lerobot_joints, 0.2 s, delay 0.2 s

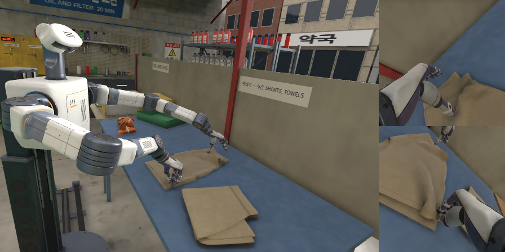R joints 83 28 -105 103 -134 52 -118, 546 -11 34, 0 -1 -100, 86 51 -1, 0, tips 14 38 125, 21 51 126, 2 49 126, -13 47 122, -27 49 110. L joints 79 32 -92 52 -130 48 -121, 790 324 60, 12 4 -99, -93 -34 -12, 96, tips 15 12 123, 21 -102 125, 4 -104 125, -13 -104 121, -27 -100 105. Torso joints 661. Base. Camera 601 -886 580, 1 95 -30, 100 2 8
{"right_j1.pos": 83.3, "right_j2.pos": 28.4, "right_j3.pos": -104.6, "right_j4.pos": 103.2, "right_j5.pos": -133.6, "right_j6.pos": 52.3, "right_j7.pos": -117.9, "right_grip.pos": 0, "right_thumb_x.pos": 13.7, "right_thumb_y.pos": 37.6, "right_thumb_z.pos": 125.0, "right_index_x.pos": 21.3, "right_index_y.pos": 50.9, "right_index_z.pos": 125.8, "right_middle_x.pos": 2.4, "right_middle_y.pos": 48.8, "right_middle_z.pos": 125.8, "right_ring_x.pos": -12.5, "right_ring_y.pos": 47.0, "right_ring_z.pos": 122.0, "right_little_x.pos": -27.2, "right_little_y.pos": 49.4, "right_little_z.pos": 109.5, "left_j1.pos": 79.4, "left_j2.pos": 31.7, "left_j3.pos": -92.1, "left_j4.pos": 52.1, "left_j5.pos": -129.7, "left_j6.pos": 48.5, "left_j7.pos": -121.4, "left_grip.pos": 100, "left_thumb_x.pos": 14.9, "left_thumb_y.pos": 11.9, "left_thumb_z.pos": 123.0, "left_index_x.pos": 20.9, "left_index_y.pos": -102.2, "left_index_z.pos": 125.4, "left_middle_x.pos": 3.8, "left_middle_y.pos": -104.0, "left_middle_z.pos": 125.4, "left_ring_x.pos": -12.8, "left_ring_y.pos": -104.5, "left_ring_z.pos": 121.5, "left_little_x.pos": -27.3, "left_little_y.pos": -100.0, "left_little_z.pos": 104.6, "t1.pos": 661.2, "forward.pos": 0.0, "left.pos": 0.0, "turn_left.pos": 0.0}

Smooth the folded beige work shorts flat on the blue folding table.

{"right_j1.pos": 83.3, "right_j2.pos": 28.4, "right_j3.pos": -104.6, "right_j4.pos": 103.3, "right_j5.pos": -133.6, "right_j6.pos": 52.4, "right_j7.pos": -117.9, "right_grip.pos": 0, "right_thumb_x.pos": 20.0, "right_thumb_y.pos": 78.4, "right_thumb_z.pos": 103.3, "right_index_x.pos": 17.6, "right_index_y.pos": 27.1, "right_index_z.pos": 113.6, "right_middle_x.pos": 4.7, "right_middle_y.pos": 36.6, "right_middle_z.pos": 118.9, "right_ring_x.pos": -12.5, "right_ring_y.pos": 47.4, "right_ring_z.pos": 122.0, "right_little_x.pos": -27.1, "right_little_y.pos": 49.8, "right_little_z.pos": 109.5, "left_j1.pos": 80.7, "left_j2.pos": 35.9, "left_j3.pos": -92.2, "left_j4.pos": 65.0, "left_j5.pos": -130.7, "left_j6.pos": 56.9, "left_j7.pos": -113.9, "left_grip.pos": 100, "left_thumb_x.pos": 14.7, "left_thumb_y.pos": 11.0, "left_thumb_z.pos": 123.3, "left_index_x.pos": 20.9, "left_index_y.pos": -104.3, "left_index_z.pos": 125.2, "left_middle_x.pos": 3.9, "left_middle_y.pos": -104.0, "left_middle_z.pos": 125.2, "left_ring_x.pos": -12.8, "left_ring_y.pos": -104.2, "left_ring_z.pos": 121.7, "left_little_x.pos": -27.7, "left_little_y.pos": -102.3, "left_little_z.pos": 103.3, "t1.pos": 661.2, "forward.pos": 0.0, "left.pos": 0.0, "turn_left.pos": 0.0}
